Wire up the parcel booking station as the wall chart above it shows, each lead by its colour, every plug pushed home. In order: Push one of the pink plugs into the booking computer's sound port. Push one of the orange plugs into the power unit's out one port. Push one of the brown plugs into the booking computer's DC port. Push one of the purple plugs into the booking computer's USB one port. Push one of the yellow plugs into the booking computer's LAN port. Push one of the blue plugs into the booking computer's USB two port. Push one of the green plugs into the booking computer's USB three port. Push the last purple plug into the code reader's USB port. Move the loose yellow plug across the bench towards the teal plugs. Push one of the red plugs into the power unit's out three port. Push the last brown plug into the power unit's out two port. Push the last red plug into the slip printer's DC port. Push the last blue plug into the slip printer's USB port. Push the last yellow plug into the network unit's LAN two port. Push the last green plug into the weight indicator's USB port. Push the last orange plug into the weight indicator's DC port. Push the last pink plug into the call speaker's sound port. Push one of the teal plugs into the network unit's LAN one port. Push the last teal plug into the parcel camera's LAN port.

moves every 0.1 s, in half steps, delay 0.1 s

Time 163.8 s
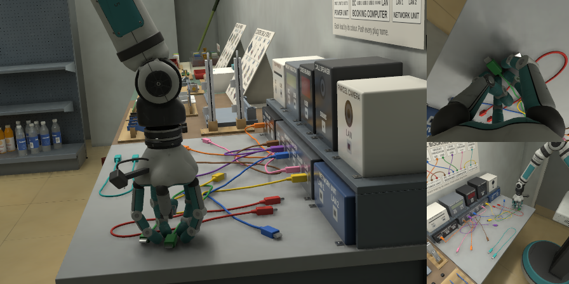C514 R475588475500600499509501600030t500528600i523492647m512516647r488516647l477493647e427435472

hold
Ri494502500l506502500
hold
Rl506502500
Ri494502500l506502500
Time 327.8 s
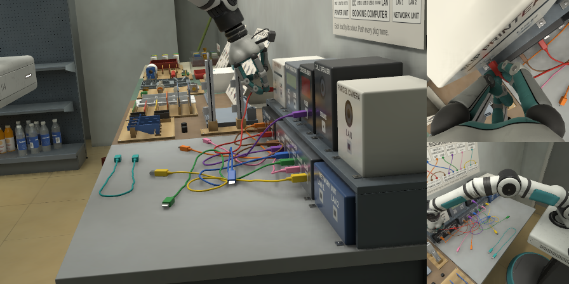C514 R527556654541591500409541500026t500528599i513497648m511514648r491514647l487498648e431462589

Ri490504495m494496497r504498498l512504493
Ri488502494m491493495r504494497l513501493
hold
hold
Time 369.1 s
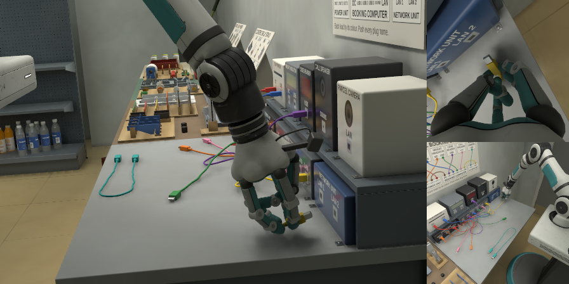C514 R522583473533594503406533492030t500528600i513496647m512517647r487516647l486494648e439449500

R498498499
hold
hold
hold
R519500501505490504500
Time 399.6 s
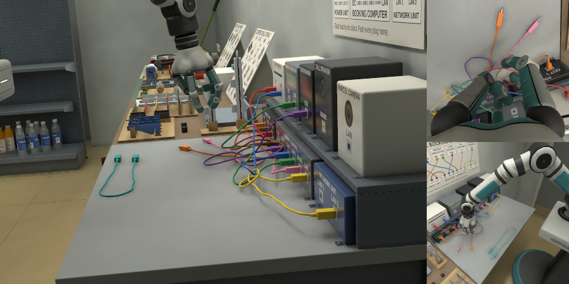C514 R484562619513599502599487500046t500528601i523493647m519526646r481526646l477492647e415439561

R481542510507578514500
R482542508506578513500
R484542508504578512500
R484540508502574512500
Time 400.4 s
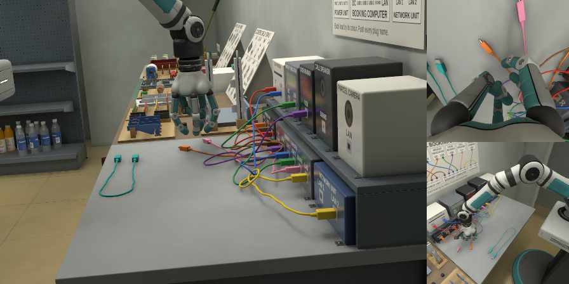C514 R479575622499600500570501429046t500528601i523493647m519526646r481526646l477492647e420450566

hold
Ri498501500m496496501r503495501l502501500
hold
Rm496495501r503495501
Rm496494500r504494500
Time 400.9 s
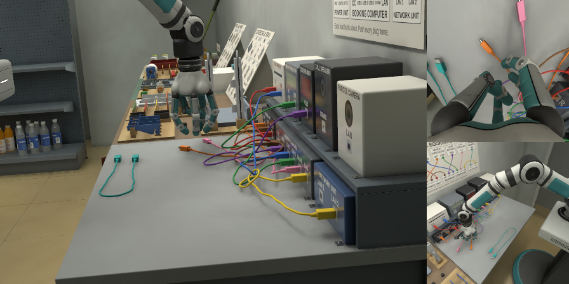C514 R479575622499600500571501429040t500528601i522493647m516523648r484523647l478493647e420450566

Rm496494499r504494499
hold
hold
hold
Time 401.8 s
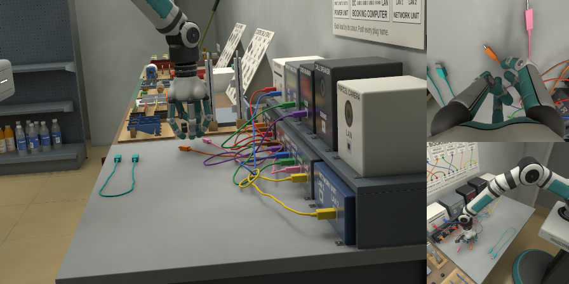C514 R474581626500600500574500433030t500528601i521493647m512517647r488517647l479493647e419454570

R496532500
R499520497
R499508497
hold
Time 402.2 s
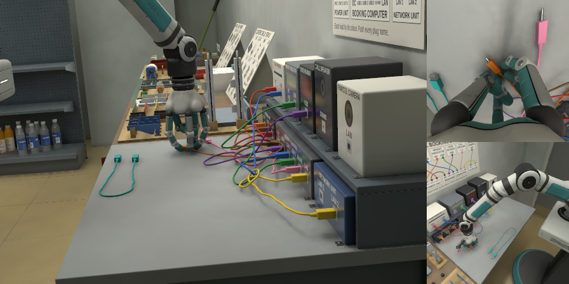C514 R474588627500600500575500434030t500528601i521493647m512517647r488517647l479493647e420458571

hold
hold
Rt500500499l500499499
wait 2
Ri501499499
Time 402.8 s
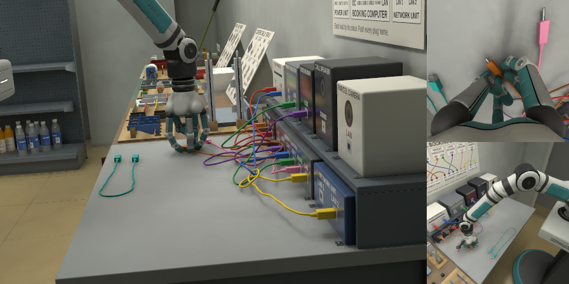C514 R474588627500600500575500434030t500528600i521493646m512517647r488517647l479493646e420458571

Rl500500501
Ri494501500l505502500
Ri494502500
Rl505502500
Ri494502500l506502500
Ri494502500l506502500
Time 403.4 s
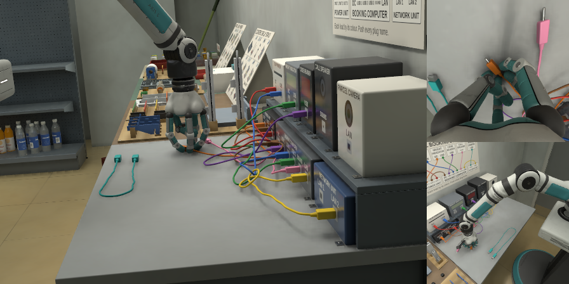C514 R474588627500600500575500434030t500528600i516495646m512517647r488517647l484494647e420458571

Rl506502500
Ri495502499l506502499
Ri495502499l506502499
hold
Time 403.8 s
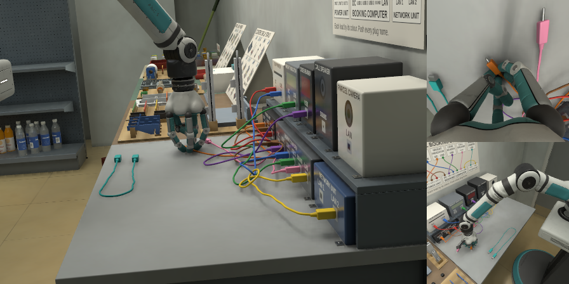C514 R473588627500600500575500434030t500528600i513496648m512517647r488517647l488496648e420457571

Ri494502499l507502498
Ri492502497l509503496
Ri489502495l511503494
Ri489502494l511502494
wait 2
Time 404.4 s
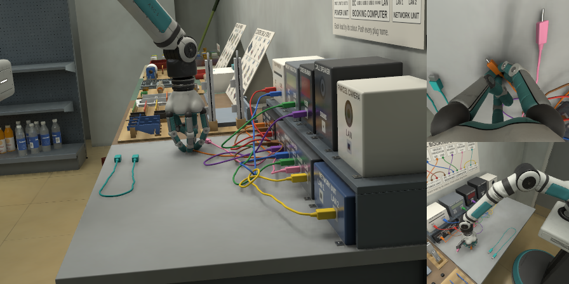C514 R474588627500600500575500434030t500528600i512497649m512517647r488517647l488497649e420457571

R499472491500496500500
R500444485500490500500
R499436480499464497500
R498448473499436497500
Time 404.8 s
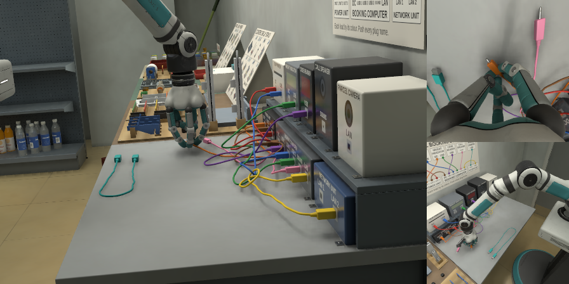C514 R474580625500600500579500438030t500528600i512497649m512517647r488517647l488497648e418451569

R499454470497422497500
R502456468497420497500
R505456467497420497500
R509458467497420497500
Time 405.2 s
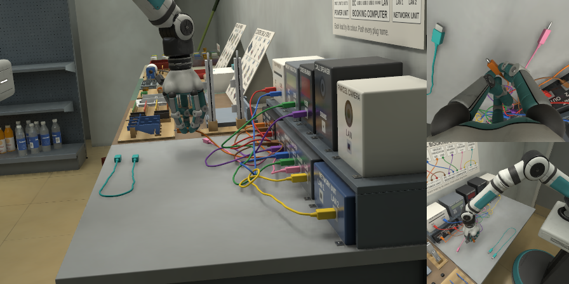C514 R474571619503600500599497490030t500528600i512497649m512517647r488517647l488497648e416442564

R514458467496420494500
R516460466496420494500
R518460466495420496500
R521462465493422495500
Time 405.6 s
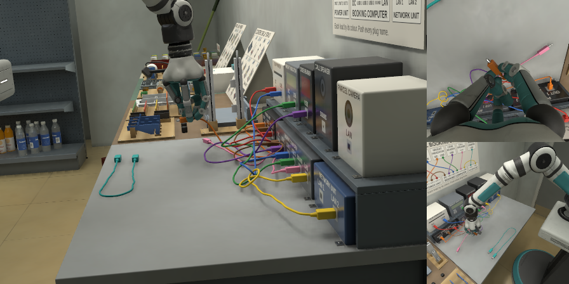C514 R478563612507600500588494548030t500528600i512498649m512517647r488517647l488497648e414435558

R522464466493422495500
R522464466492420493500
R526464467492420493500
R531464472490420492500
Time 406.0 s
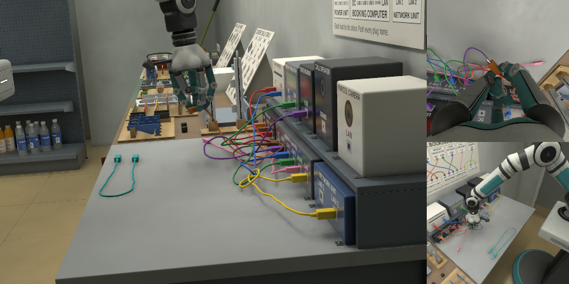C514 R483555606511599500547495588030t500528600i512498649m512517647r488517647l488497648e413431553

R537470478490422492500
R543476485490422492500
R546482493489422491500
R548486498487422488500
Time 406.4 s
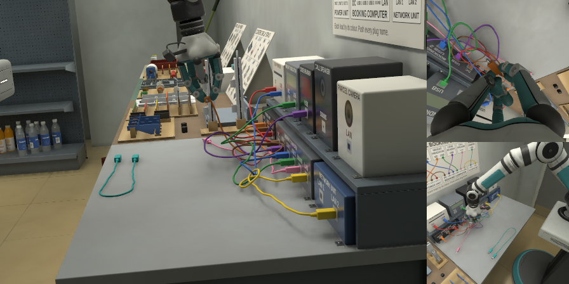C514 R492550602516599501490500600030t500528600i512498649m512517647r488517647l488497648e414431551

R546490504487422488500
R547492506485422490500
R549494507483422489500
R549494507483422489500
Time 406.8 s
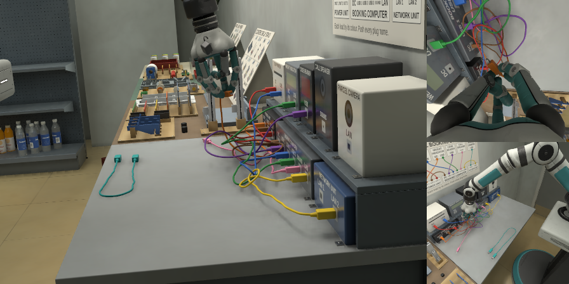C514 R503548603522597502438512577030t500528600i512498649m512517647r488517647l488497648e418434552

R545500507483422489500
R543506507480422490500
R538520507478424491500
R535530505479428494500
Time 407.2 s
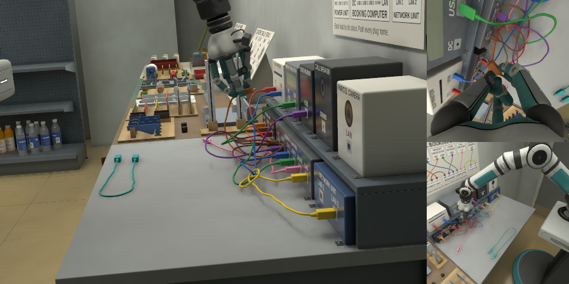C514 R513550605528596503408526529030t500528600i512498648m512517647r488517647l488498648e422440553

R530538506483446495500
R528538505489466495500
R516524502496484498500
hold
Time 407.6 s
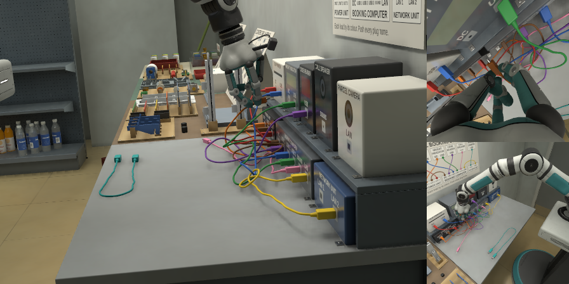C514 R520558607529596502405529492030t500528600i512498648m512517647r488517647l488498648e427448556

R497496497501500498500
hold
hold
hold
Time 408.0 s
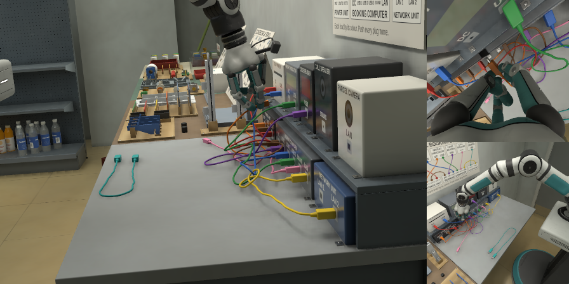C514 R520558607530595502405530492030t500528600i512498648m512517647r488517647l488498648e427448555

hold
R499498497
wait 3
R520496499501500498500
R540496501
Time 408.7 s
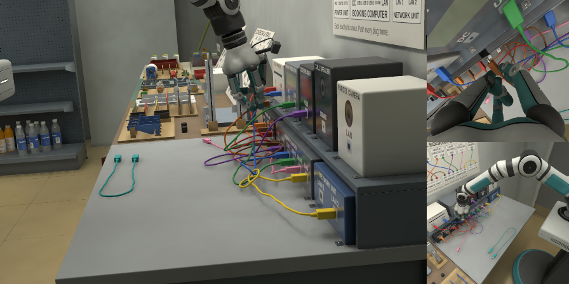C514 R520558607530595503405530492030t500528600i512498648m512517647r488517647l488498648e428449556

R541498499501500498500
R529498499
R513496499
hold
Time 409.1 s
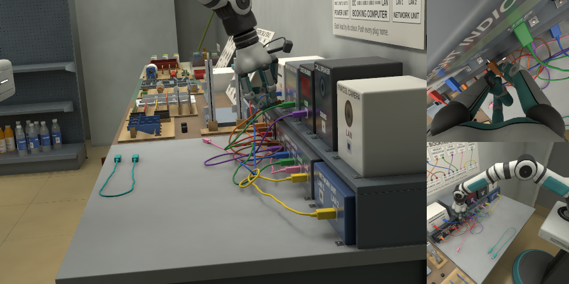C514 R528558607531595503405531492030t500528600i512498648m512517647r488517647l488498648e431454556

hold
hold
hold
hold
hold
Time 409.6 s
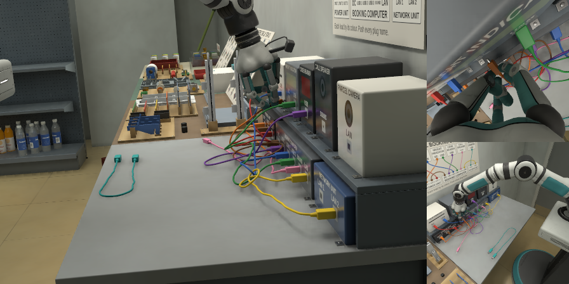C514 R528558607531595503405531492030t500528600i512498648m512517647r488517647l488498648e431455556

hold
R503496499
R507498499
R510498497
R512496498
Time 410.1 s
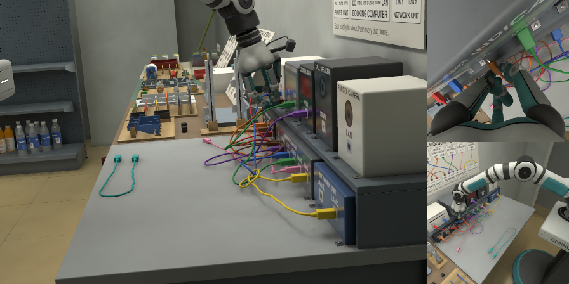C514 R530558607531595503405531492030t500528600i512498648m512517647r488517647l488498648e432456556

R507492499500500494500
R501490498501500487500
R498486499501500481500
R498484499501500481500
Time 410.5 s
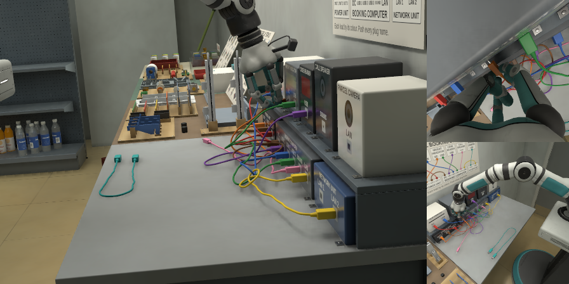C514 R531557607536593503407536492030t500528600i512500648m512517647r488517647l488500648e430453556

R498488499501500487500
hold
hold
hold
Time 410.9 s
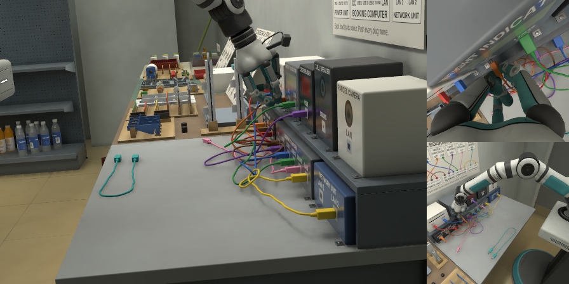C514 R531556608543590503410543492030t500528600i512500648m512517647r488517647l488500648e429451556

hold
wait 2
Ri496495498m497495500r504495500l505494498
Ri495491498l505492498
Rm497496500l505492498
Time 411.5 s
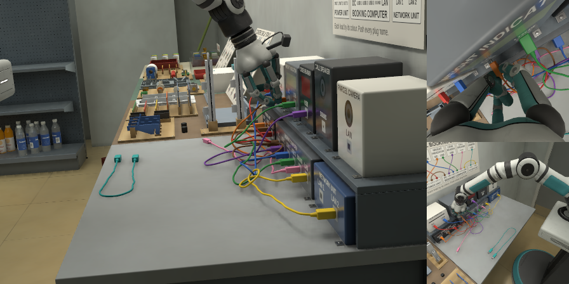C514 R531556608543590503410543492027t500528600i513498648m511515647r489515647l488498648e429451556

Rt500500499i492493496m496496499r503496499l507494496
Ri490498495m494494498r504495498l509497495
Rt500500501i488502494m493494497r506494497l511501494
hold
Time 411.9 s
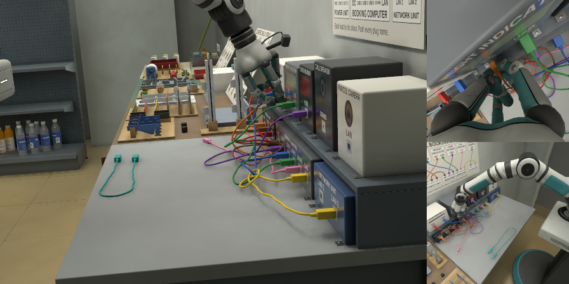C514 R531556608542590503410543492023t500528599i512492648m509512648r490512647l487492648e429451556

Ri497506499m499500499r502500499l503505499
Ri495509497r503500498l506509497
Ri492512495m499501499r505500498l506511497
Ri490511493m498499498r506498497l507510496
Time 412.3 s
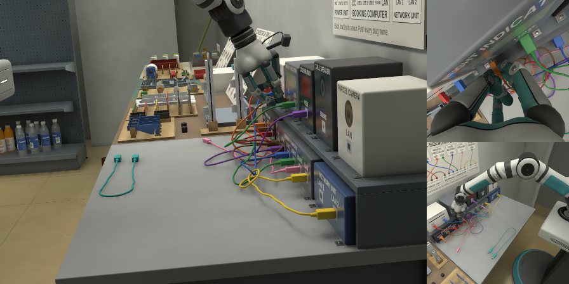C514 R531556608543590503410543492026t500528600i513497648m510514648r490514648l487497648e429451556

Rt500500499i489508493m496496497r507494495l510507494
Ri489503493m494492495r507490494l511502494
R499496497
R503496497501500498500
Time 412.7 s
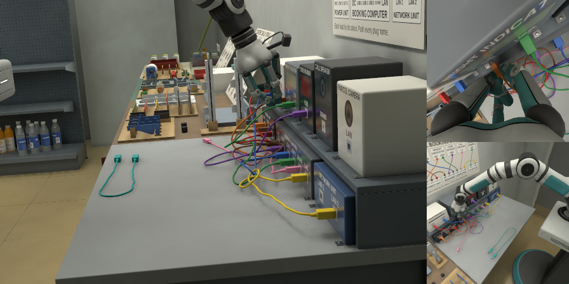C514 R531556608543590503410543492027t500528600i512500648m510515648r491515648l488500648e429451556

R509496499502500494500i495496498m497494498r501494498l504495498
R512494498501500492500i493494497m496492497r502491497l504491498
R515492500501500487500t500500501i490493496r502490497l504491498
R520490499502500484500i488494495m495492497r502490497l507492497
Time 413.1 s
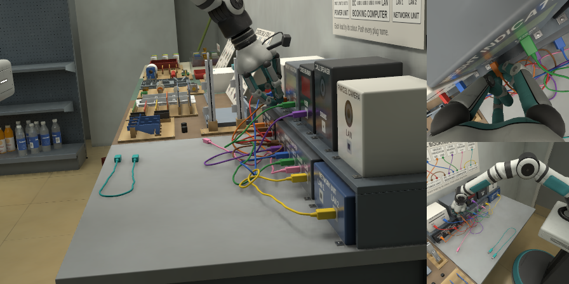C514 R532556608546589503411546492025t500528599i512497648m510514648r490514648l487496648e428451556

R522490500503498482500i487496494m495491496r504489495l510496495
Rt500500499i487498494m495490495r506489493l513501493
hold
hold
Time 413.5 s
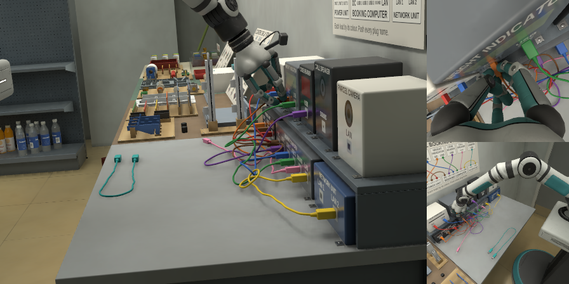C514 R533555608552585504415552492026t500528600i510494647m509515648r489514649l489491647e428450556

hold
Rt500500501i506498500m503505500r496505500l494498500
hold
Rm505504500r496504500
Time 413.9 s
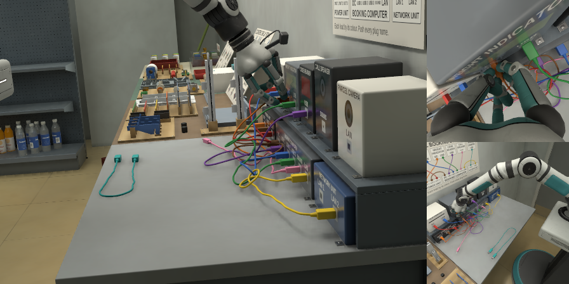C514 R535554608553585505416553492034t500528600i513493647m513520649r486519649l488491646e428450556

Ri507498501m505504500r496505500l494497501
Ri508496502m505504500r499502501l493494502
Rt500500499i509495502m501502500r501500500l493491502
hold
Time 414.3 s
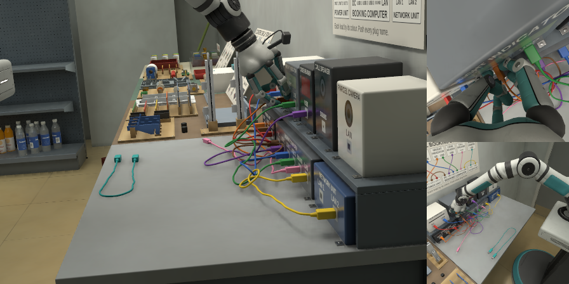C514 R535555608553585505416553492040t500528600i518493647m517523649r484522649l485492645e428450556

hold
hold
R486476497
R471456497503504499500
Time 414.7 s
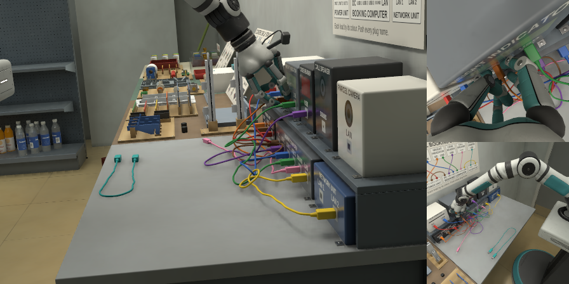C514 R534553608553585505416553492039t500528599i522491648m516523649r485521649l483488645e427448556

R461446495512520503500t500500501i496501500m498498500r500499500l499501502
R460452492524538505500i497503500m499499500r500500499l499505501
R469468492524540505500i498503499m500500499r499501499l499506500
R485488494513524505500m502501499r499502499l499504500
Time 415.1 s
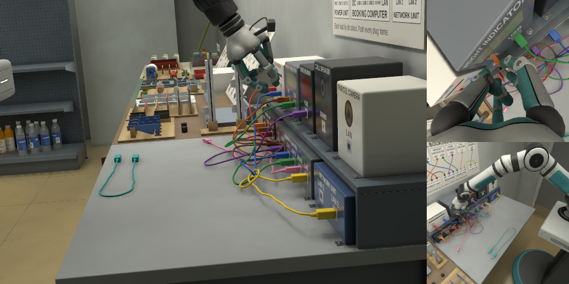C514 R527544607552585505416551517038t500528600i520492648m515522648r485521648l480490647e421439553

Ri501501499m502501499r499502499l499503500
R499498497m501501499l499502500
hold
hold
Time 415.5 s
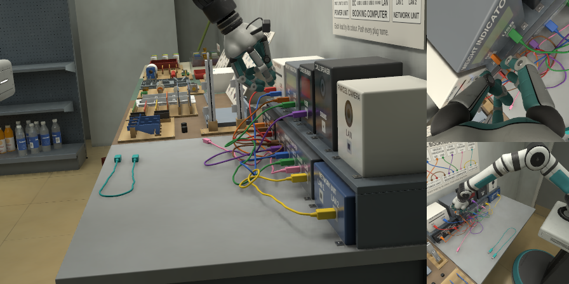C514 R526544606551586504416549521040t500528600i521493647m516523647r484522647l479493647e421439553

R491496494508514501500
R481492492519534506500
R470492488529552508500
R465496486535564510500
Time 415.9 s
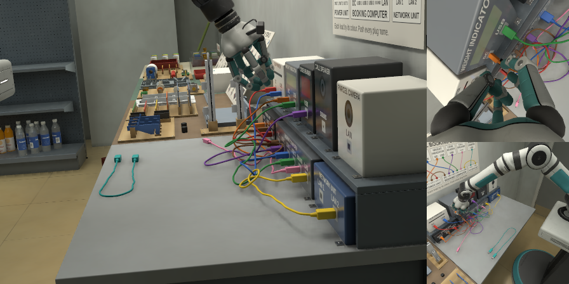C514 R523544605549587504421543545040t500528600i521493647m516523647r484523647l479493647e420437552

R465500486536570512500
R465502486535572514500
R463506485533572514500
R466504484532572511500
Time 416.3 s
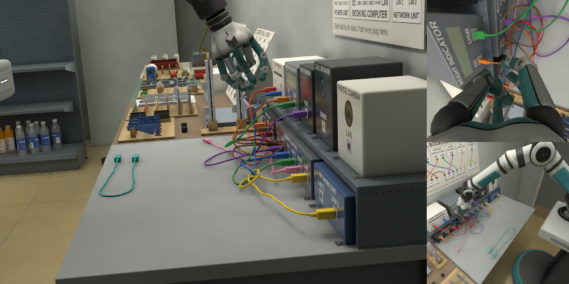C514 R516545603543590503454519587040t500528600i521493647m516523647r484523647l479493647e418434551

R466504484530572512500
R465504486530574512500
R465506486530574512500
R465508486528574511500
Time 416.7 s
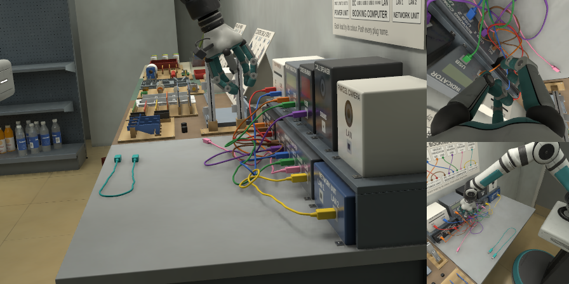C514 R508546600536593502506496600040t500528600i521493647m516523647r484523647l479493647e416431550

R466508484525574512500
R467506486525576512500
R465508486523576512500
R465510486521576511500
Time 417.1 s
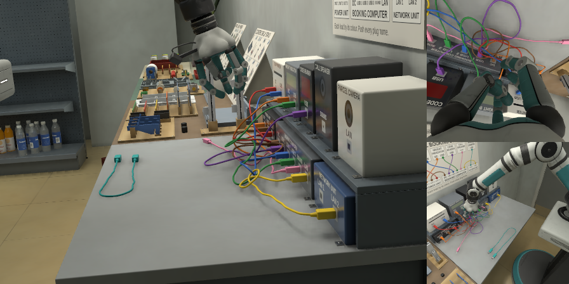C514 R501548597528596501558482579040t500528600i521493647m516523647r484523647l479493647e414429549

R467510486519576512500
R467510485519578512500
R467512485517578511500
R467512485517578511500
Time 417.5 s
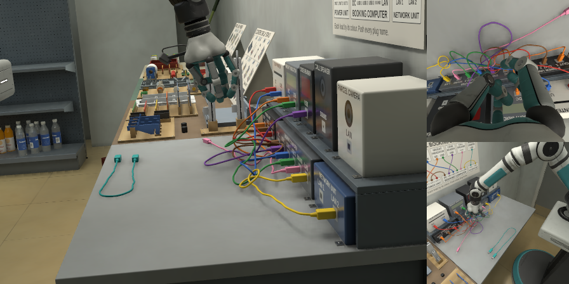C514 R494551594521598500593481532040t500528600i521493647m516523647r484523647l479493647e414428548

R467510486514578512500
R467510486513578512500
R467512486511578511500
R467512486511578511500
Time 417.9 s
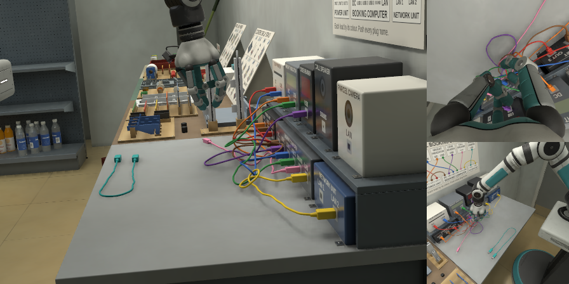C514 R487554592512599500596488474040t500528600i521493647m516523647r484523647l479493647e413428547

R467512486508578512500
R467512485506580513500
R469512485504580512500
R469512485504578512500
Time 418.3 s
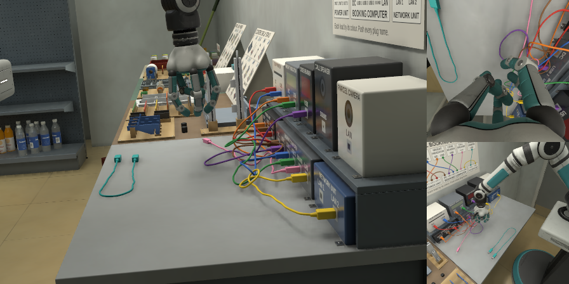C514 R480557589503600500566498425040t500528600i521493647m516523647r484523647l479493647e414428546

R476508490503556508500
R487502495501524503500
R496498498
hold
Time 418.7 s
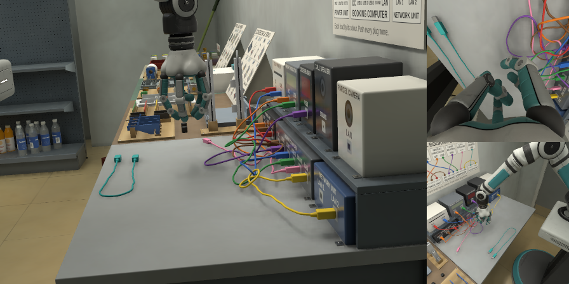C514 R477559588500600500545500411040t500528600i521493647m516523647r484523647l479493647e414427546

hold
B500504500
B500514500
B500526499
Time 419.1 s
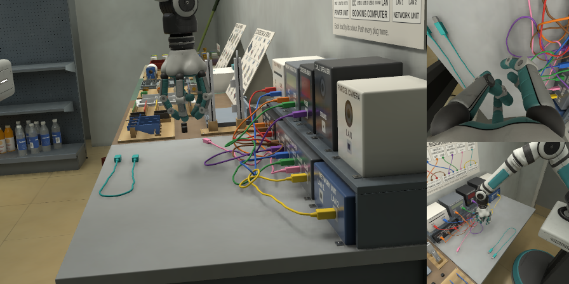C514 R477558589500600501545501411040t500528600i521493647m516523647r484523647l479493647e414428548

B500538499
B500547499
B500552499
B500555499
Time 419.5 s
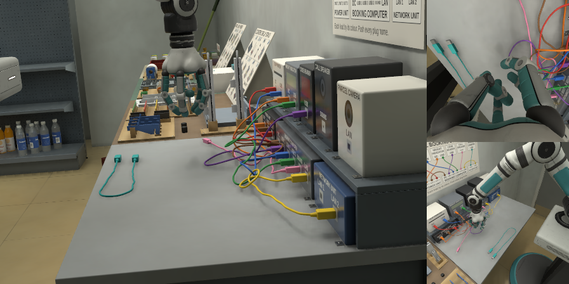C514 R476559608500600500545500411040t500528600i521493647m516523647r484523647l479493647e413428567

B500555499
B499552499
B499546499
B500537499
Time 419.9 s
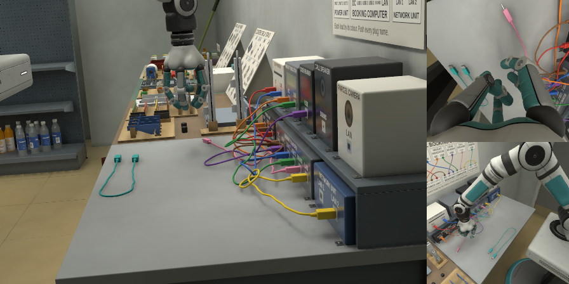C514 R475559630500600500545500411040t500528600i521493647m516523647r484523647l479493647e411427588

B500526500
B500514500
hold
hold
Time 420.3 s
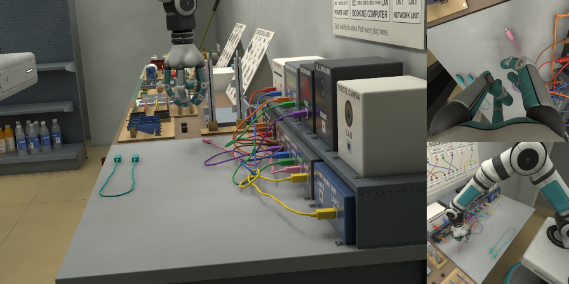C514 R475559637500600500545500411040t500528600i521493647m516523647r484523647l479493647e411427596

hold
hold
R504500502
R529504499
